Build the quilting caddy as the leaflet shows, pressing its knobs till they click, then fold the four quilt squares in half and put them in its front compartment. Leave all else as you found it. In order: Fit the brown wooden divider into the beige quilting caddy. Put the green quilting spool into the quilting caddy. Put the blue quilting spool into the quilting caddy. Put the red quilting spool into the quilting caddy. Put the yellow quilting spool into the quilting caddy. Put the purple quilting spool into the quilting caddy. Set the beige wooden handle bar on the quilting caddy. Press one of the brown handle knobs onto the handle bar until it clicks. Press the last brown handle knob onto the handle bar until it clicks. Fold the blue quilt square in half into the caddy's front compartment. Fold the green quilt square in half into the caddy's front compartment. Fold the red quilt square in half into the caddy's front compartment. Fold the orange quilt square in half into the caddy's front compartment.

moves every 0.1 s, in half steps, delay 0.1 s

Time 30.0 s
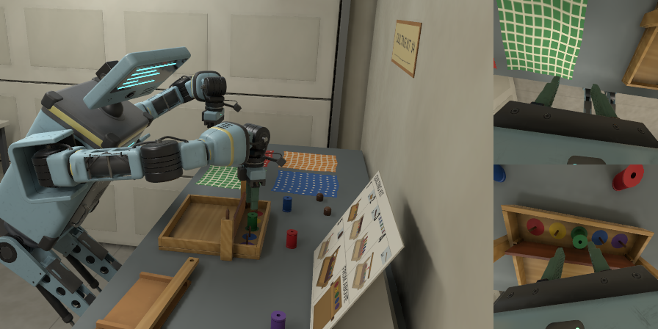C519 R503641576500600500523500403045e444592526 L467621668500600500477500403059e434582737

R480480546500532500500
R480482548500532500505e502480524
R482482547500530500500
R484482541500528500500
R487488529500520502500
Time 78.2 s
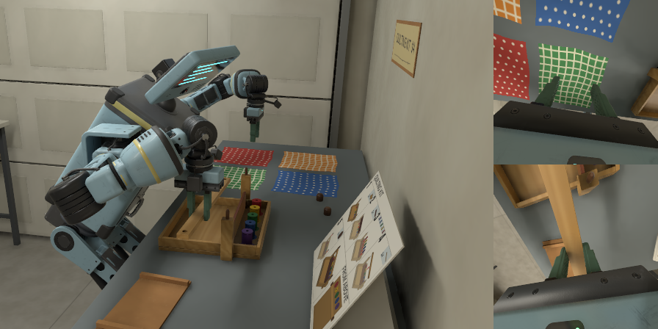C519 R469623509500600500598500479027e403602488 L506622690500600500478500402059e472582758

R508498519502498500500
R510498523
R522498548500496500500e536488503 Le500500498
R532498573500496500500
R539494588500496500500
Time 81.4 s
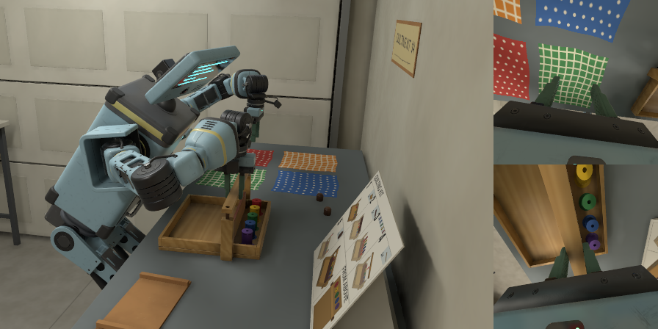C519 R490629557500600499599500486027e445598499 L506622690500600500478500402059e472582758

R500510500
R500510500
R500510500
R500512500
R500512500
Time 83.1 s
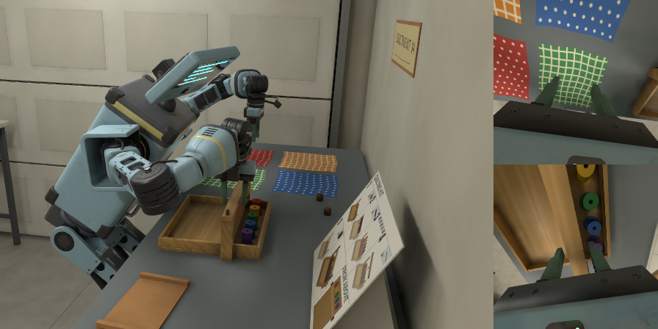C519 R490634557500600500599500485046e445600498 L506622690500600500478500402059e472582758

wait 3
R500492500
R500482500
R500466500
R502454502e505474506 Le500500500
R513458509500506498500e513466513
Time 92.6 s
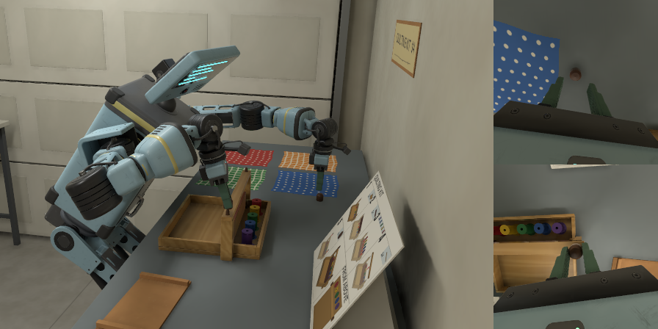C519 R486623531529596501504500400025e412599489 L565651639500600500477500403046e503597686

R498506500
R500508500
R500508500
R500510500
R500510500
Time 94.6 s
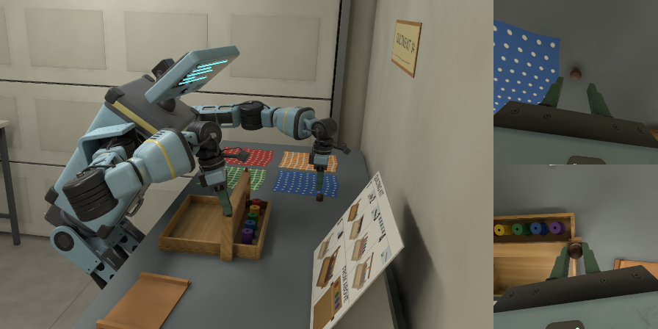C519 R486628531530595501504500400025e410601488 L565651639500600500477500403046e503597686

R502520498
R502518500
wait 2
R502520500
R502522500
R502524500
R502526500
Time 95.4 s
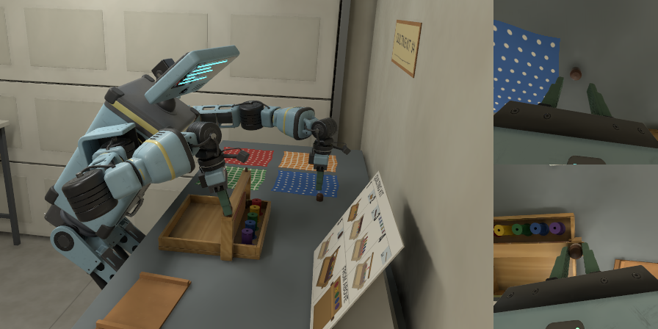C519 R486628531531595501503500400025e410601488 L565651639500600500477500403046e503597686

R502528500
hold
R502528500
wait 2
R502530500
R502532500
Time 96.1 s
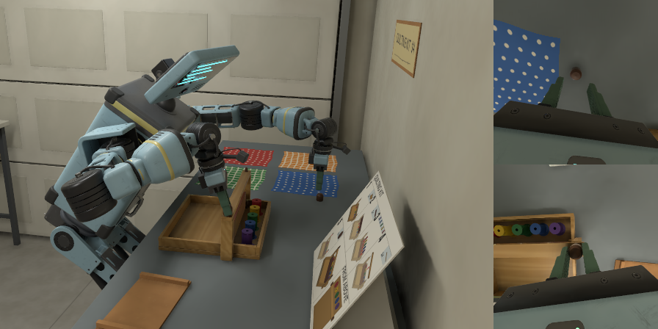C519 R486628531531595501503500400025e410601488 L565651639500600500477500403046e503597686

R502532500
R502532500
R502534500
hold
R502532500
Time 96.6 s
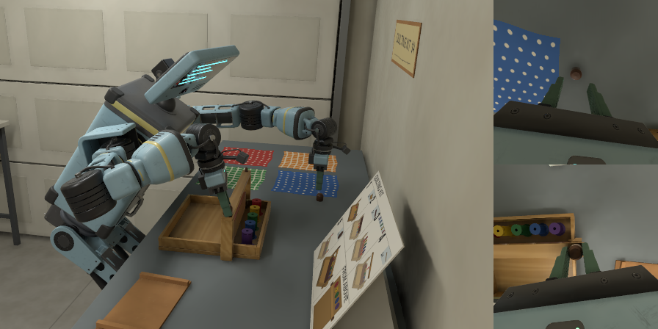C519 R486629531532595501503500400025e410601488 L565651639500600500477500403046e503597686

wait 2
R502524500
R500518500
R500512500
R498506500
R498502500
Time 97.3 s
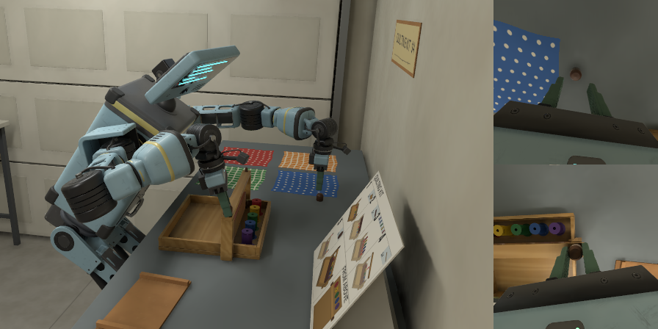C519 R486629531531595501504500400025e410601488 L565651639500600500477500403046e503597686

R498498500
R498496500
R498494500
hold
hold
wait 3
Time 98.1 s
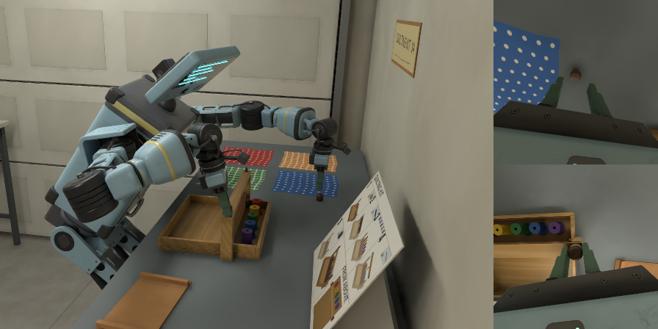C519 R486629531530596501504500400025e410601488 L565651639500600500477500403046e503596686

R498498500
R498500500500500500515
hold
hold
R500502500
hold
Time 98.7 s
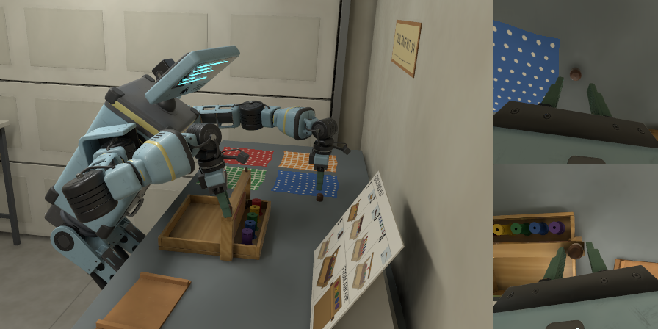C519 R486629531530595501504500400040e410601488 L565651639500600500477500403046e503596686

hold
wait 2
R500492500 L500504500500500500497
R498482500500500500503 L502508500
R498466502 L502514500
R496456502500498502500 L502520500
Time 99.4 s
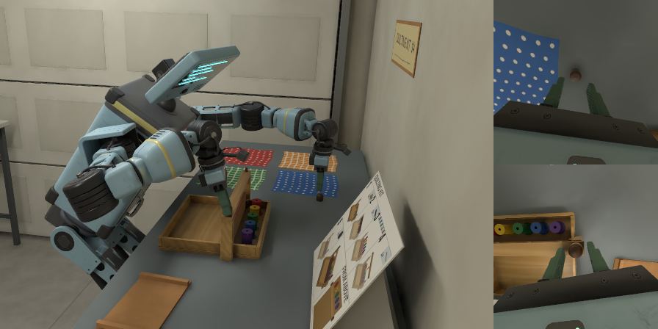C519 R486626531530596501504500400043e410601488 L565652639500600500477500403043e503597686

R497458506498492504500 L504524500
R497468510497484506500e518484504 L504526500
R499480512497476508500e520480506 L502526500500500500497
R501488516495468510503e524486504 L500524500
R500492518493466509500 L500522500
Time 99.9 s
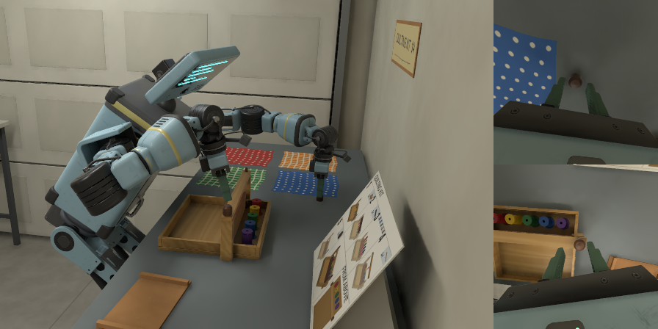C519 R485617533525597503518499402043e415597489 L566659639500600500477500403040e504600685

R500494518495466510500 L500520500
R501494516495466512500 L500516502
R501494516495466512500 L500510500
R500494518493466511500
R498492518493466509503
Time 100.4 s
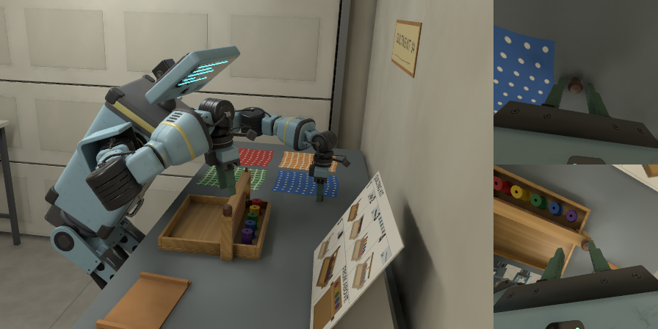C519 R485616538514599504548497412046e423594491 L566663639500600500477500403040e504603685

R499492516495466510500
R501492516495466512500
R501494516495468512500
R501494514495470510500
R499496510495476506500
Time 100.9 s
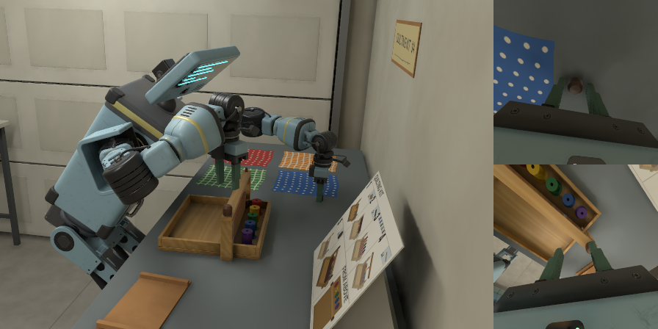C519 R485614542503600502573499431049e432592494 L566663639500600500477500403040e504603685

R499496508498486504500
R500498504500494502500
R502500500500498502500
hold
hold
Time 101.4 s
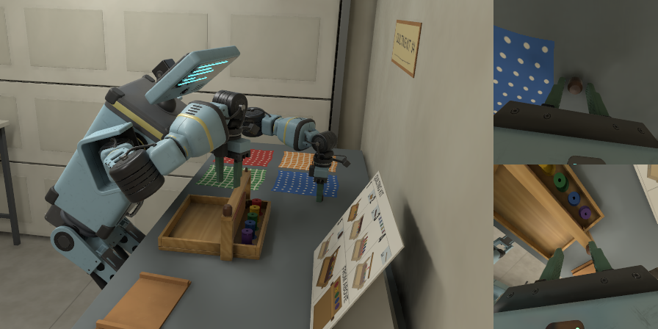C519 R485613543500600500579500439049e435591495 L566663639500600500477500403040e504603685

L500500500500500500460
hold
hold
hold
hold
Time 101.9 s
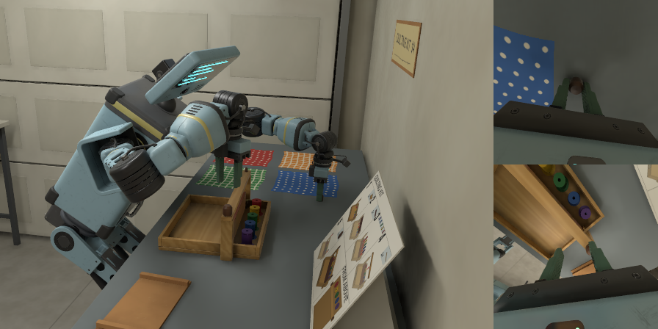C519 R485613543500600500579500439049e435591495 L566663639500600500477500403025e504603685

hold
L498492500
L496480500
L494462499
L490448497
L486438495
L481436492
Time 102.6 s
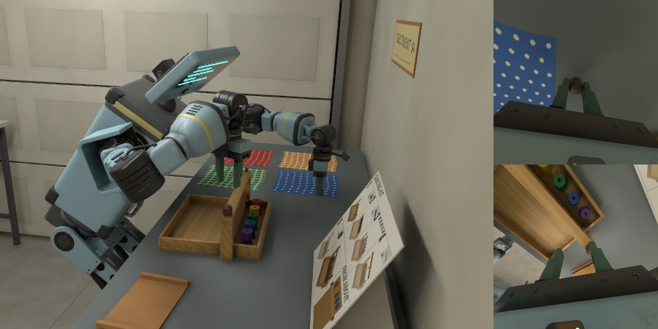C519 R485613543500600500579500439049e435591495 L564656639500600500477500403025e504599687

L465438489
L449442482500496500500
L434446474e493456532
L424448469500496502500e490456527
L418448469500494502500e488456523
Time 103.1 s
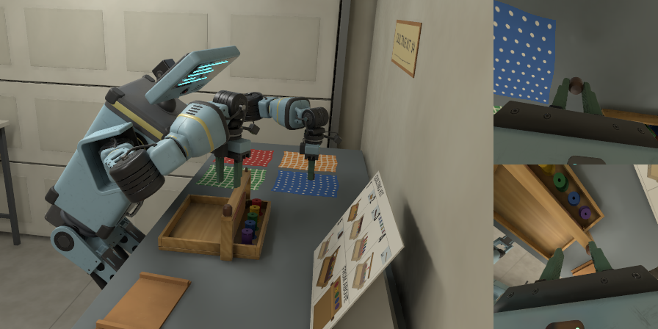C519 R485613543500600500579500439049e435591495 L553639635501600500479500402025e503588694

L419448467500494502500
L420448469500494500500
L418450469
L418454469500496502500
L414460468500496502500
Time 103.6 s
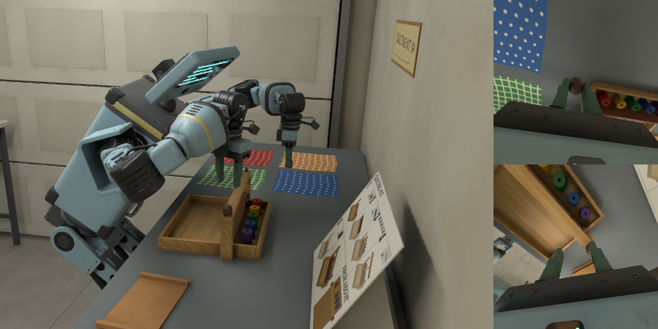C519 R485613543500600500579500439049e435591495 L532626627501600500484500401025e499577697

L412472472
L408486474
L412498478
L419504481
L441510485
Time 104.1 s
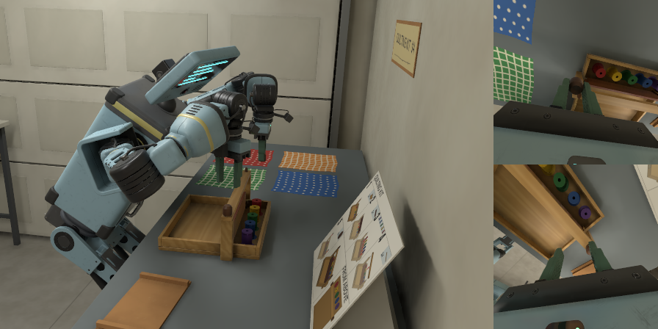C519 R485613543500600500579500439049e435591495 L508620620500600500485500401025e497570697

L463516489e497492494
L481516492e498496496
L490510497
L496506498
L500502500
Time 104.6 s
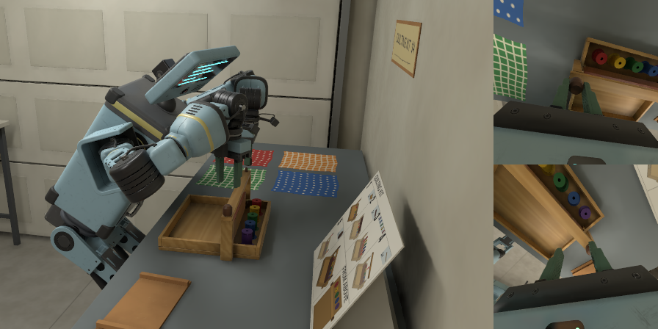C519 R485613543500600500579500439049e435591495 L498623618500600500485500401025e496569695

hold
hold
hold
L496500500
L490502499
L492502499
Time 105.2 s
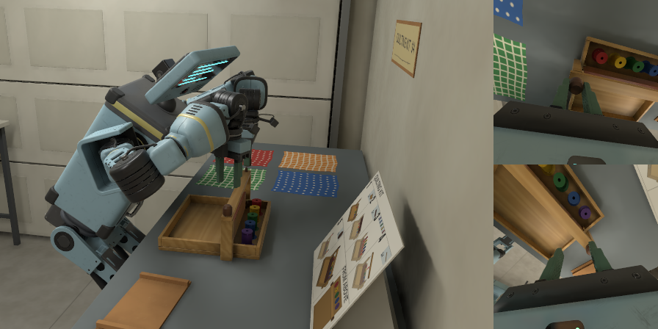C519 R485613543500600500579500439049e435591495 L497623618500600500485500401025e496569695

L498504500
L500506500
L500508500
L500508500
L500510500
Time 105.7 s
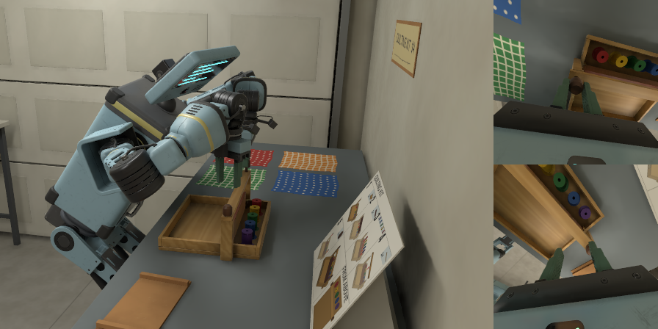C519 R485613543500600500579500439049e435591495 L497625617500600500485500401025e496570695

L500510500
L500510500
L500508500
L500508500
L500508500
